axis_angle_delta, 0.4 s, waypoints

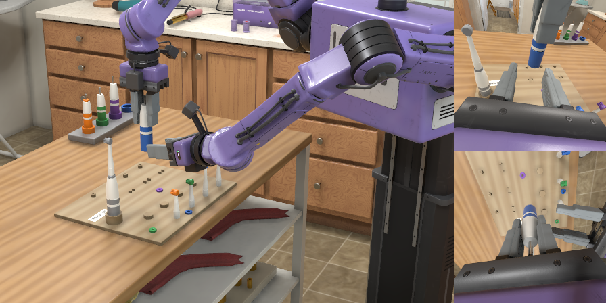R 506 -275 211, 0 -1 -100, -41 91 0, 25. L 506 -215 162, 15 -96 -25, -99 -15 -1, 42. Base. Camera 1300 1019 742, -57 -73 -37, -79 62 0

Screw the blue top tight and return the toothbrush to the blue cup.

right position: 0.8 1.6 0.3; rotation: 0.07 -0.01 1.00 7.5; gripper: 1.6
left position: 0.0 0.0 0.0
base: 0.0 0.0 0.0
